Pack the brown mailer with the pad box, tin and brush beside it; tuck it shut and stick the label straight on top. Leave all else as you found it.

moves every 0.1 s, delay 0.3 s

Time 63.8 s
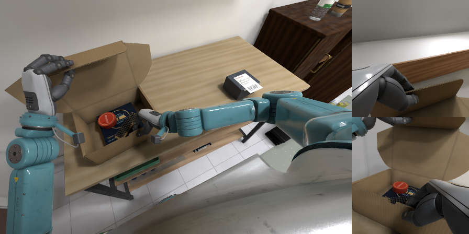C556 R468612311445581480448486584000t515540624i522553626m504552625e579582315 L433558331523507597505600492000t514461623i519449625m504448625e428609219

hold
Rt501512495i498490496m500497498 L500498500496500497500t501488496i499507497m500507497e486500493
Rt500505499i499496499m500499500 L501495499493500495500t500496499i500503499m500503499
R500499499t500499500i500501500m500501500 L501494498492500494500t500501500i500499500m500499500
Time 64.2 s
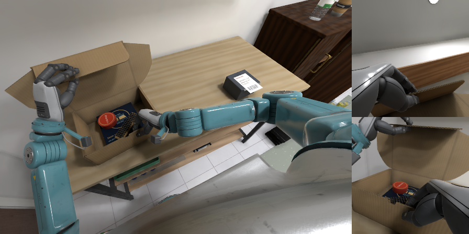C556 R468613311445581480448486584000t515540624i522553626m504552625e579582315 L433562330523500597499600501000t514462624i521450625m505447625e440611221

R501499499t500499500 L502493497491500494500t500501500i500499500m500499500
Rt500498500i501502500m500502500 L504492495491500494500t500502500i500498500m500498500
R501499499t500498500i500502500m500502500 L506490492491500494500t500502500i500498500m500498500
Rt500495500i500506500m500506500 L509486487490500493500t500505500i500494500m500494500e435468489
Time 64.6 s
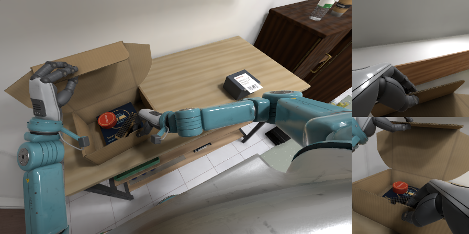C556 R468612311445581480448486584000t515538625i522554626m504553625e579582315 L434560330523506597504600493000t514463624i522449625m505446626e432610218

R501498499t500490500i500514500m500511500 L512482482488500491500t501510500i500486499m500489499e437461494
R501493499t500485500i499516499m500514500 L513478482487498491500t501515500i500483498m500486499e449460505
R501487500i499512499m500513500 L511474487487496491500t501511500i499479498m500488500
R502479504499502499500 L505470497487494490500t500506500i499490500
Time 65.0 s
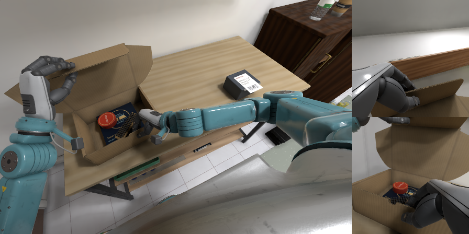C556 R468612311445581480448486584006t515536625i522557626m504556625e580581315 L436556326523517596513597480007t514466624i522445626m505443626e409601212

R504473510497505498500 L498467506487491489500t500501500i500498501
R509469520495510497500 L488467510486489488500i500504501
R514470528494513495500e501477514 L478470510485487486500
R518472536493514495500e507473513 L466476506484487483500
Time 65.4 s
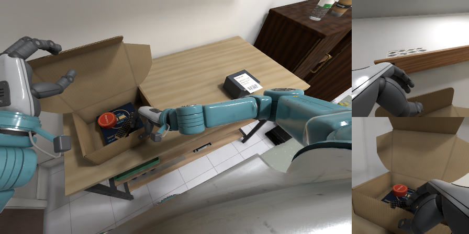C556 R469607311445581480449487585035t515522625i521572625m504571625e579580317 L440545320522531592528589463037t515479624i521424624m505429625e392587220

R520475542492513497500e514474509 L457483501484487481500
R522479545493510499500e520476504 L451492493484489481500
R522481547494507500500 L448500487486491482500
R522482548495505502500 L448506482488493483500
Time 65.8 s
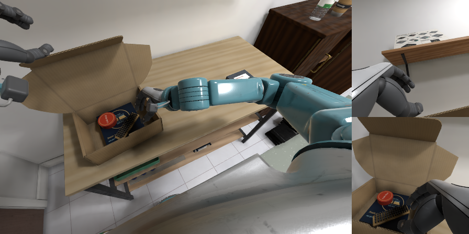C556 R475594322447583482464497593037t515521625i521573625m504572625e580571322 L431534324514547587552571453036t515479624i521428625m505428625e391577238

R521484548495503504500 L450513480489495483500e485496467
R520485550496502506500 L453520479490497484500
R516485550497501508500 L456527480491499485500
R509485550499501510500 L461535485493501486500
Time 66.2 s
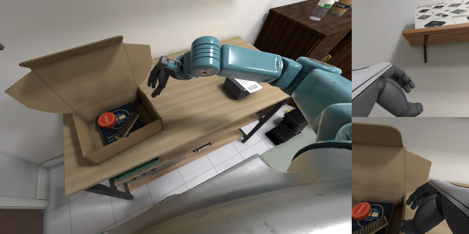C556 R484585342444581480475506597037t515521625i521573625m504572625e589561323 L410533319518560578574544449036t515479624i521428625m505428626e385570234

R501485549500500512500 L467542492494503486500
R489486546502501514500 L475548500496505488500
R481488540503502515500e480507508 L481551507497506490500
R485494523503501510500 L486552513498506492500
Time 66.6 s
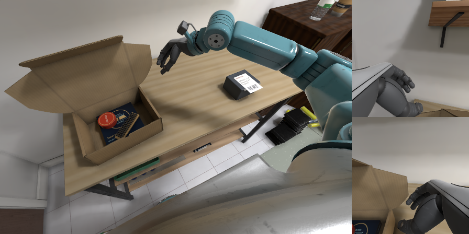C556 R490578363435573478476508597037t515521625i521573625m504573625e594557322 L392544311531564570582519446036t515479624i521428625m505428626e382573217

R494498508 L490549516499505494500
L495531511500503497500
L499511504500501499500
L500501501
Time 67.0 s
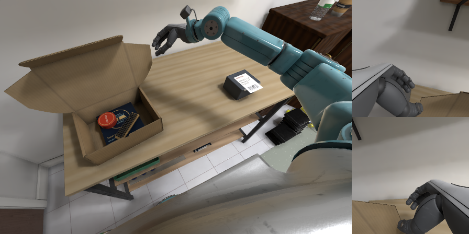C556 R485573379423560480475501597037t515521625i521573625m504573625e587559324 L383565313547561563579503438036t515479624i521428625m505428626e387581208

hold
R498500499t500504500i500498500m500497500 L501500501t500498500i500501500m500503500
R492500495t500506500i500496500m500495500 L507500505t500495500i500504500m500505500
R486501491t500506500m500495500 L513500510499501500500m500505500
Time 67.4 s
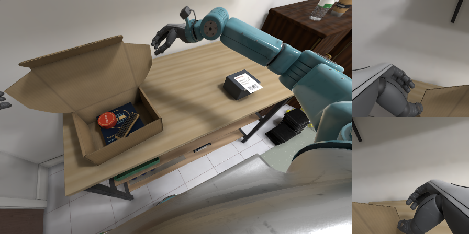C556 R485573380422560481476500597037t515521625i521573625m504573625e587559324 L382573316551560562577501436036t515479624i521428625m505428626e389583209

R484501490t500505500i500496500m500495500 L516500512t500496500i500504500m500505499
R484501490t500505500i500496500m500495500 L516499511t500496500i500504500m500505500
R487500491t500505500i500496500m500495500 L513500508t500496500m500505500
R491500494500501499500t500504500i500496500m500495500 L509500505t500496500i500504500m500504500
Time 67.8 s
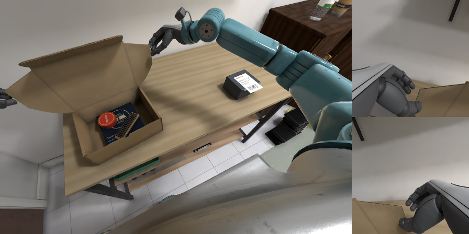C556 R481573378423560481476500597028t515526625i521570625m504568625e585560325 L385573318551561561577500436029t515475624i521431625m505432626e389584211

R495500497t500505500i500496500m500495500 Lt500496500i500504500m500505500
R497500498t500505500i500496500m500495500 L502500501t500496500m500505500
Rt500505500i500496500m500495500 Lt500496500i500504500m500505500
R500500500t500505500i500496500m500494500 Lt500496500i500504500m500505500
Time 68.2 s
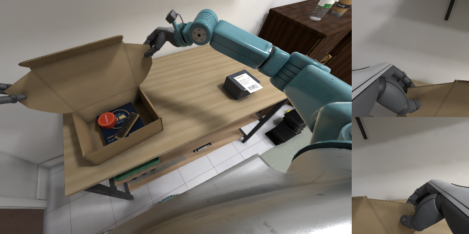C556 R476573374423561481476500597017t515532625i521564625m504562625e582561326 L391573321551561561576500435018t515470624i521436625m505438625e390585215

Rt500505500i500496500m500494500 Lt500496500i500504500m500505500
Rt500505500i500496500m500499500 Lt500496500i500504500m500505500
Rt500500499i500495500 Lt500496500i500504500m500505500
Ri500495500 Lt500501500i500504500m500500499
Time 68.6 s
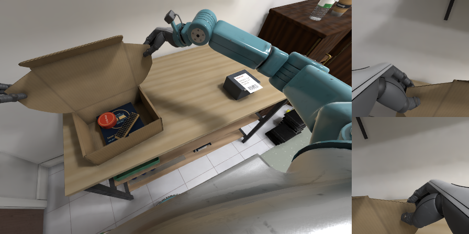C556 R475573374423561481476500597006t515537625i521560625m504556626e581561326 L391573321551561561576500435008t515465624i521440625m505444626e390585215

Rt500499499i500495500 Li500504500
Rt500502500i500497500m500498499 Li500505500
Rt501508498i500498498m500496498 Lt500498500
Rt501514496i499495497m501494498 Lt500492498i500502499m500503499
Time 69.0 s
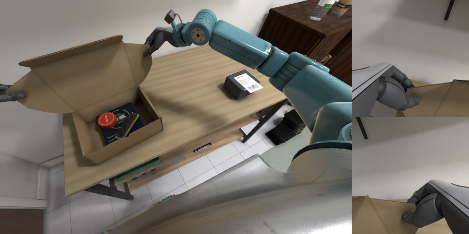C556 R475573374423561481476500597004t515537624i521554625m504557626e582561326 L391573321551561561576500435004t515465625i521445625m505446626e390585215

Rt502516494i499492496m501493497 Lt501486496i500505497m500505498
Lt501484494i499507496m500507497
hold
hold
